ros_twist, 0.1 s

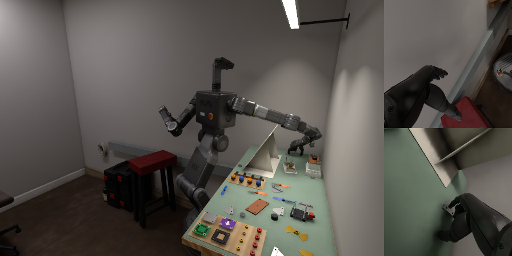R 499 -353 865, 30 19 -93, -54 84 -1, 44, tips 15 7 124, 14 90 125, 6 43 72, -10 40 65, -21 38 59. L -100 492 953, 0 0 -100, -100 0 0, 96, tips 15 12 123, 21 -106 124, 4 -106 125, -13 -107 122, -28 -104 102. Base. Camera -978 -1172 1463, 52 81 -25, 84 -54 0

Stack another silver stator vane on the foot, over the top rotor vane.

right_twist: {linear: {x: 0.000, y: 0.000, z: 0.000}, angular: {x: 0.00, y: 0.00, z: 0.00}}
right_gripper: {position: 0.046}
right_thumb: {thumb_x: 0.000, thumb_y: 0.000, thumb_z: 0.000}
right_index: {index_x: 0.000, index_y: 0.000, index_z: 0.000}
right_middle: {middle_x: 0.000, middle_y: 0.009, middle_z: 0.011}
right_ring: {ring_x: 0.000, ring_y: 0.000, ring_z: 0.000}
right_little: {little_x: 0.000, little_y: 0.000, little_z: 0.000}
left_twist: {linear: {x: 0.000, y: 0.000, z: 0.000}, angular: {x: 0.00, y: 0.00, z: 0.00}}
left_gripper: {position: 0.096}
left_thumb: {thumb_x: 0.000, thumb_y: 0.000, thumb_z: 0.000}
left_index: {index_x: 0.000, index_y: 0.000, index_z: 0.000}
left_middle: {middle_x: 0.000, middle_y: 0.000, middle_z: 0.000}
left_ring: {ring_x: 0.000, ring_y: 0.000, ring_z: 0.000}
left_little: {little_x: 0.000, little_y: 0.000, little_z: 0.000}
cmd_vel: {linear: {x: 0.000, y: 0.000}, angular: {z: 0.00}}
